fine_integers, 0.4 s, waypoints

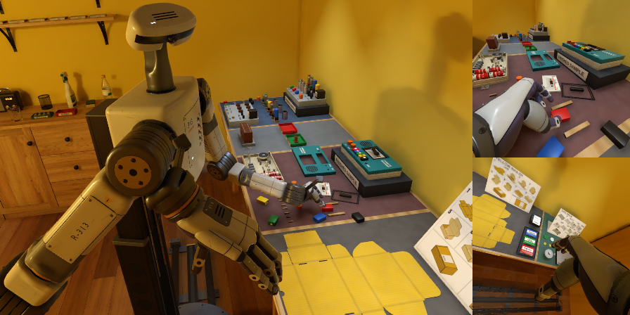R 327 -503 491, 0 0 -100, 100 0 0, 96, tips 15 -12 123, 21 106 124, 4 106 125, -13 107 122, -28 104 102. L 531 311 47, 63 22 -75, 18 -97 -13, 21, tips 15 -22 124, 16 -71 125, 6 -44 75, -10 -40 66, -21 -39 59. Base. Camera 408 -871 891, -16 86 -48, 99 16 -5
32702,-50287,49077,-22210,-22218,0,9600,1492,-1203,12307,2112,10565,12424,394,10633,12532,-1256,10669,12163,-2810,10438,10222,53119,31072,4748,-27677,-1932,-10206,2063,1522,-2180,12407,1555,-7101,12530,616,-4384,7452,-952,-3999,6580,-2096,-3918,5917,0,0,0

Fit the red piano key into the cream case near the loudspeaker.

32625,-50197,49119,-22213,-22222,-11,9600,1492,-1200,12307,2113,10562,12425,393,10631,12533,-1256,10666,12164,-2810,10436,10223,53667,30498,3748,-27267,-2871,-10284,2077,1531,-2154,12412,1543,-7119,12531,611,-4382,7482,-953,-3998,6587,-2122,-3918,5957,6,-6,2
